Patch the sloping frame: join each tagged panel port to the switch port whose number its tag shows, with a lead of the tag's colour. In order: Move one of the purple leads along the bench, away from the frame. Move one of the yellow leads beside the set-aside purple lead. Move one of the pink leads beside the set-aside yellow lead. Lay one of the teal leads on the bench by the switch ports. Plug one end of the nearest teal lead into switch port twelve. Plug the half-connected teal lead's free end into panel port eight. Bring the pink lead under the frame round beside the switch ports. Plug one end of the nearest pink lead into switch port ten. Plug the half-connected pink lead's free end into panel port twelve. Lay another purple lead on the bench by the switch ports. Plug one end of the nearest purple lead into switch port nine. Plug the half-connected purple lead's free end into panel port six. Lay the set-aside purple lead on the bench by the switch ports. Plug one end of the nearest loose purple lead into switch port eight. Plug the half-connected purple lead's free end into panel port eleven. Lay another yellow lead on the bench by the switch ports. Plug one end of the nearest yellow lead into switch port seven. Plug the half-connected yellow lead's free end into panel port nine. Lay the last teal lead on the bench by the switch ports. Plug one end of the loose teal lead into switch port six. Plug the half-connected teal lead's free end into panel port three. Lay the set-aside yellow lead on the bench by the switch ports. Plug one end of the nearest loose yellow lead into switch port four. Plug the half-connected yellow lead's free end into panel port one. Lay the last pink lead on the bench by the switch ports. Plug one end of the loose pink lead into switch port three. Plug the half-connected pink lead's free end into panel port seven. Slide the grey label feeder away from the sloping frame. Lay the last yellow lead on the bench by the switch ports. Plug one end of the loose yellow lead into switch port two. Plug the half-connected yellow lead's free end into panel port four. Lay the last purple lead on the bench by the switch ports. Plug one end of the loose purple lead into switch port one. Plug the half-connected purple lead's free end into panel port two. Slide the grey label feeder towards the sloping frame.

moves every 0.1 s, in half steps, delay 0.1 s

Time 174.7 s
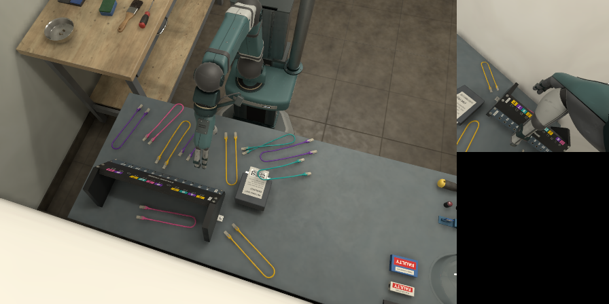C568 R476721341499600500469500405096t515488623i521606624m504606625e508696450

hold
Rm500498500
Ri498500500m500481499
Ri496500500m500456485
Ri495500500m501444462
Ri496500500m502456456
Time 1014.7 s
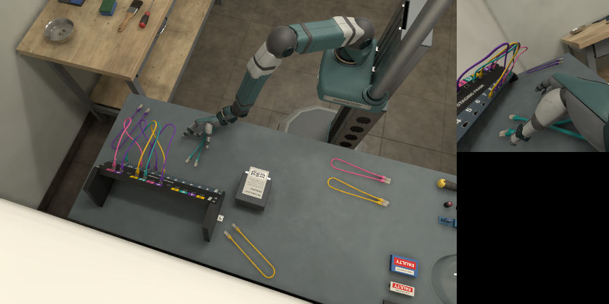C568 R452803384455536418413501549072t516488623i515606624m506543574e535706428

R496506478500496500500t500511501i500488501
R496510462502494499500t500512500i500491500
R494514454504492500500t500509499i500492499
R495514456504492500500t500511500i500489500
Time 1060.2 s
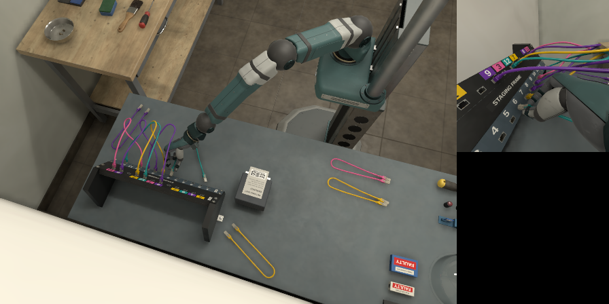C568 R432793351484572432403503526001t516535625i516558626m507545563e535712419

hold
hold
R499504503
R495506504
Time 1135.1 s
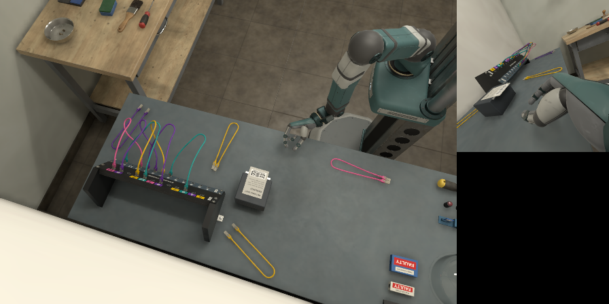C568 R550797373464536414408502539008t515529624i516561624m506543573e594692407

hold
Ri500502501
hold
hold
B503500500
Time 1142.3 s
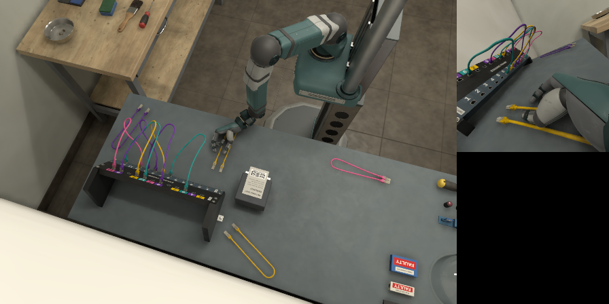C568 R477810375475536410404502527011t515528624i515566625m507543573e522706419

R498480496m499501501
R496478486501498502500
R490488469501496502500
R484500457501494502500
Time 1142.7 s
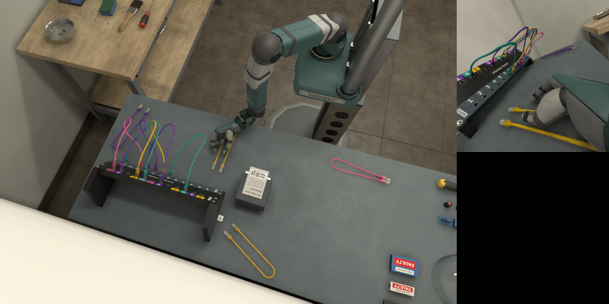C568 R476807374476536410404501527012t515528624i515566625m506544575e523703419

R482502453499494503500
R486506460
R490510474498498501500
R494514487500498500500
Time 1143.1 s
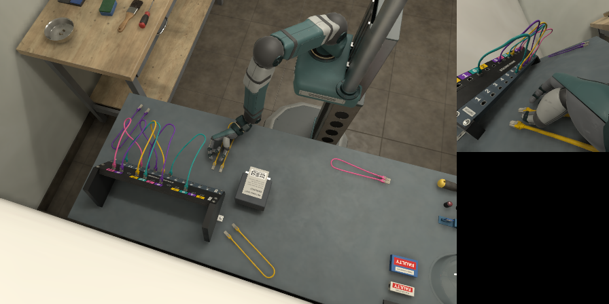C568 R474807366478535409403500523013t515528624i515566625m506544575e524705416

R498516496
R500512500
hold
hold
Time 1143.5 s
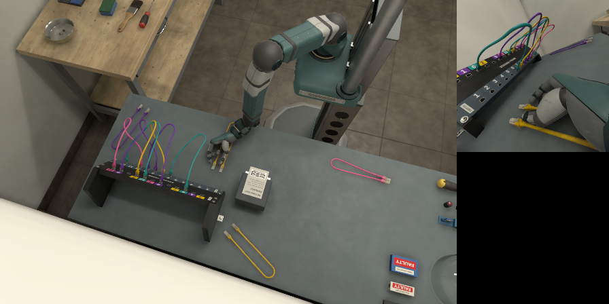C568 R473810363479535409403500522012t515528624i515566625m506544575e523708415

Rt500503500i501497500m500500499
Rt500508498i501491498m500500497
Rt501514496i502486496
Rt501514496i502486496m500500497
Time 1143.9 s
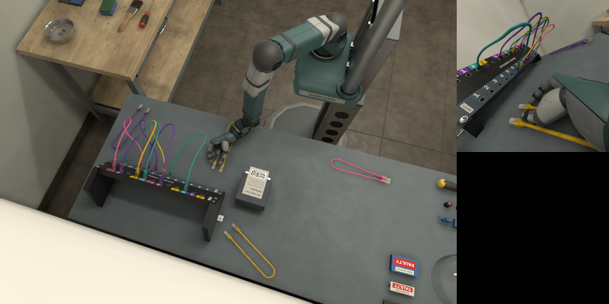C568 R472810363479535409403500522006t516532623i516561624m506544573e523708415

Rt500508498i501493498m500500497
Rt500505499i500496499
Rt500506499i500495499m501500497
Rt500507498i500494498m501500497
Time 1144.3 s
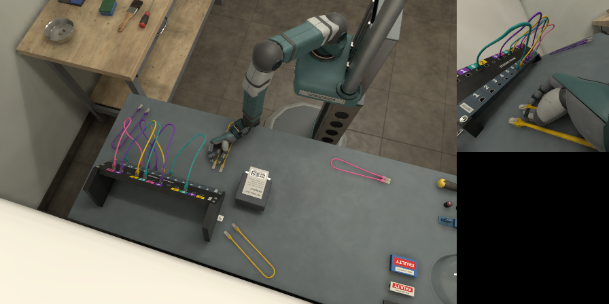C568 R473810363479535409403500522002t516534623i516558624m506544570e523708415

Rt500508498i501493498m500500497
Rt500509498i501492498m500500497
Rm500500497
Ri501491497m500500497
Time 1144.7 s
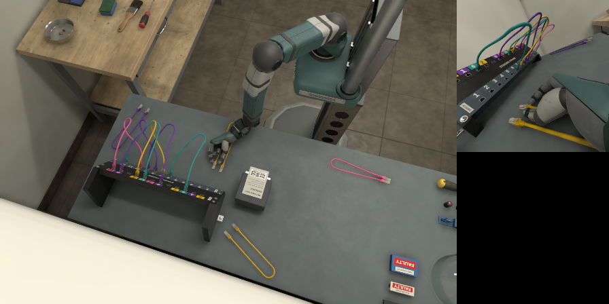C568 R473810363479535409403500522002t516535623i516558624m506545567e523708415

Rt501512496i502489496m500500497
Rt501513496i502487496m500500497
hold
hold
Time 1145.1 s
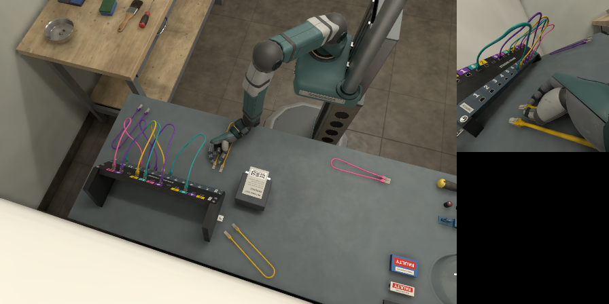C568 R473810363479535409403500522001t516535624i516558625m507545564e523708415

Rt500514495i502487495
R500500500
R500494500
R499486498
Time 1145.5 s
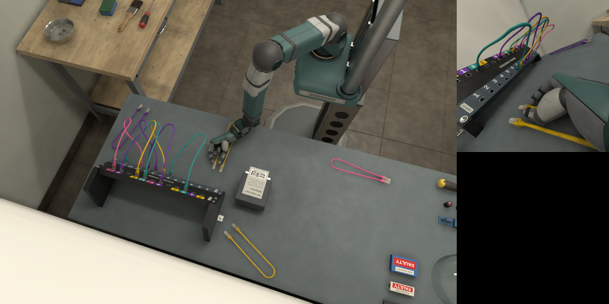C568 R473810363479535409403500522001t516535624i516558625m507545563e523708415

R494476496502500499500
R485470496505500497500
R471466489513500494500
R457466485518500491500
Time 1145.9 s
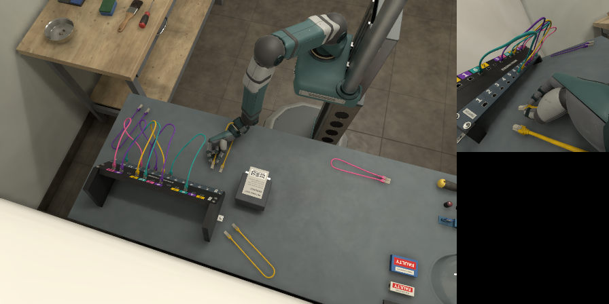C568 R471806363479537409403500522001t515536623i516558625m507545563e524704416

R449464482522498490500
R445464482524498489500
R443462483524498489500
R443462483524496489500
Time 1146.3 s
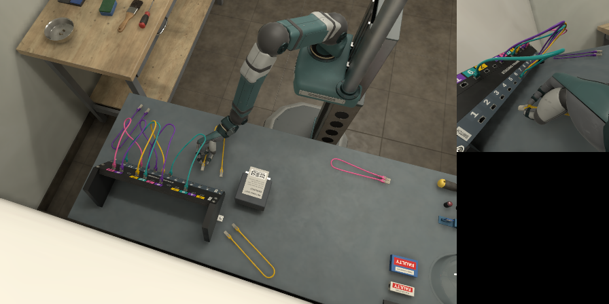C568 R462800359483551416402504522001t515536623i516558625m507545563e527694420

R446466479521496488500
R451470476519496489500
R463480473513496494500
R477490469505496497500
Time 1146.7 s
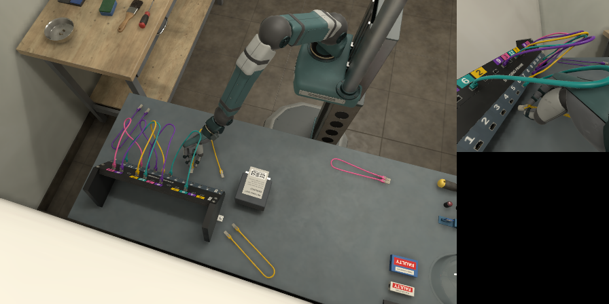C568 R451793355490564424402509520001t514536623i516558625m507545563e528690422

R486498471
R491500476500498500500
R493500486
hold
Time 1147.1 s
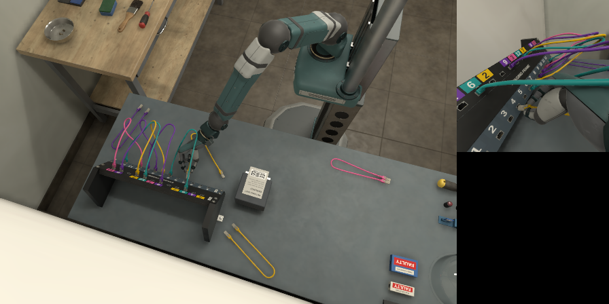C568 R447792348493566425402509518001t514536623i516558625m507545563e528692421

hold
hold
R499502503499502498500
R495504503
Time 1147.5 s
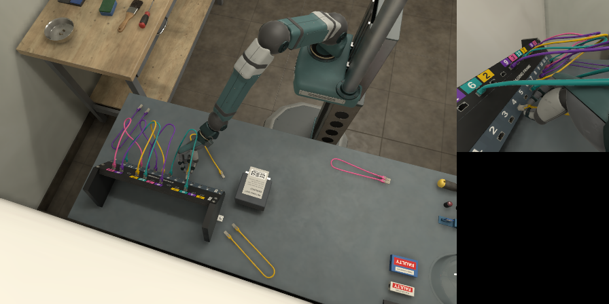C568 R447792348493566425402509518001t514536623i516558625m507545563e528693420

R494506501499502498500
R495506498
hold
R500500500
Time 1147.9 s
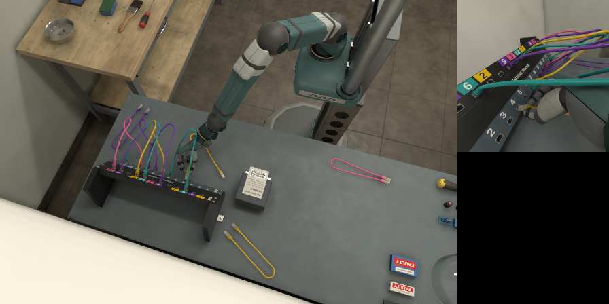C568 R446794348493566425402511519001t514536623i516558625m507545563e527694420

hold
hold
hold
R499500498
R497502499
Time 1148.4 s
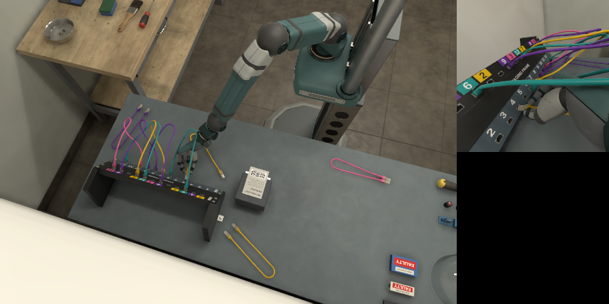C568 R446794348492566425402511519001t514536623i516558625m507545563e527694420

R497504499
hold
hold
R500500500
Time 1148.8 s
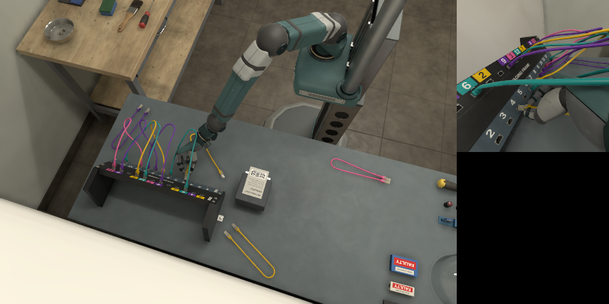C568 R445794348492566425402511519001t514536623i516558625m507545563e526695420

hold
hold
R500502500
R499502498
R497502499
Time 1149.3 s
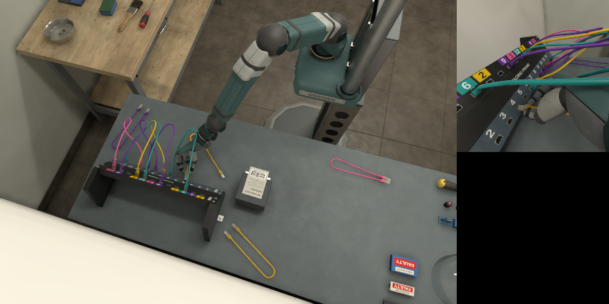C568 R445794348492566425402511519001t514536623i516558625m507545563e526695420

R497502499
R499504498
hold
R499502498
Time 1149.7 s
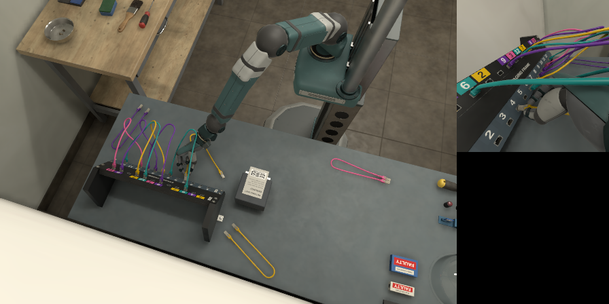C568 R445795347492566425402511519001t514536623i516558625m507545563e526696420

hold
hold
hold
hold
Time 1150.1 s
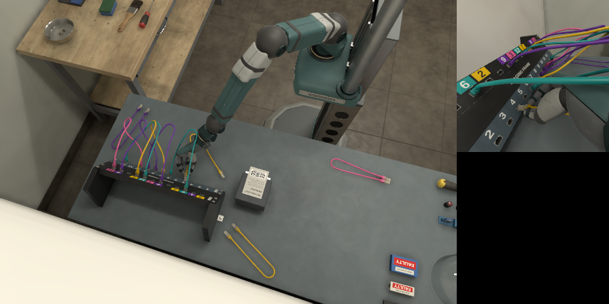C568 R445795347493566425402511519001t514536623i516558625m507545563e526696419

R499500498504498498500
R497500499505498497500
R499500498508496498500
R500498500508496498500
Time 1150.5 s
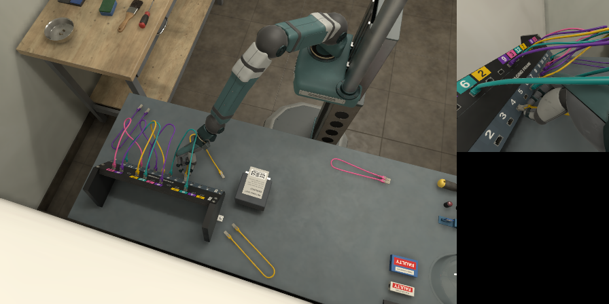C568 R445795347493567426402511518001t514536623i516558625m507545563e526696419

R499496498507496497500
R499498498507498497500
R499498498505498497500
R499500498505498497500
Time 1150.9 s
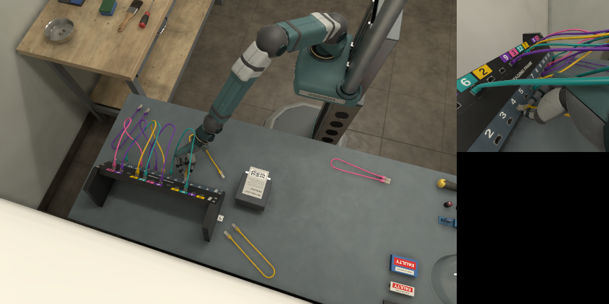C568 R445795347497571430402512516001t514536623i516558625m507545563e526696419

R500500496
hold
R502500495
R502502495500500500500
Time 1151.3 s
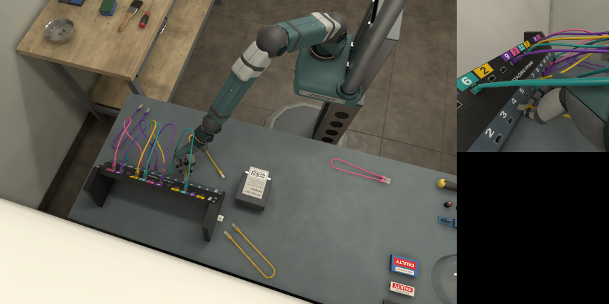C568 R445795346498572431402513516001t514536623i516558625m507545563e526696419

hold
hold
R500502496
hold
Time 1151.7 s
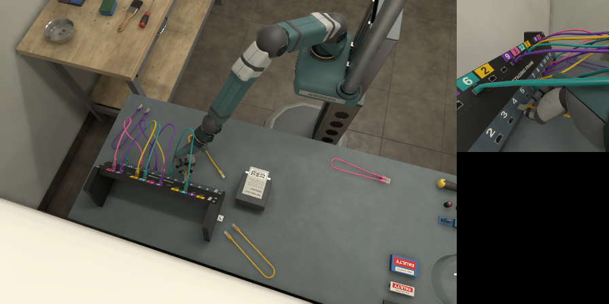C568 R445795346498572431402513516001t514536623i516558625m507545563e526696419

hold
hold
hold
R501502497498500501500
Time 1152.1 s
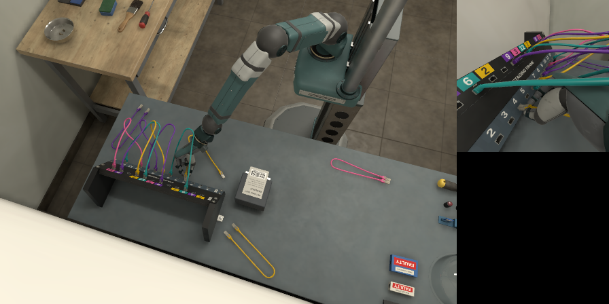C568 R445795346498572431402513516001t514536623i516558625m507545563e526696419

R503502496496500502500
R502502495495502503500
R504502494495502503500
R505502496495500503500
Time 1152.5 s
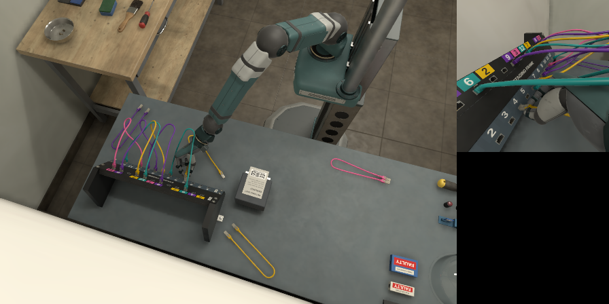C568 R445795346497571429402512516001t514536623i516558625m507545563e526696419

R505502496495500504500
R504502494495500503500
R504502494495502503500
hold
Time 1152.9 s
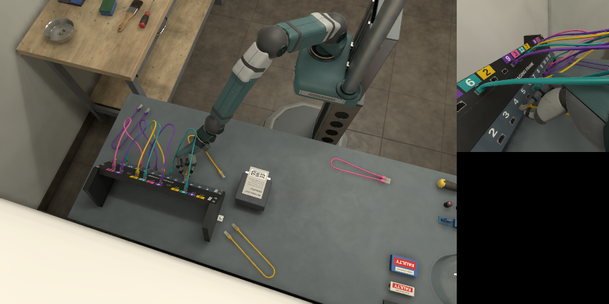C568 R445795345495568427402510517001t514536623i516559625m507545563e526696419

R503502496498500501500
hold
hold
hold
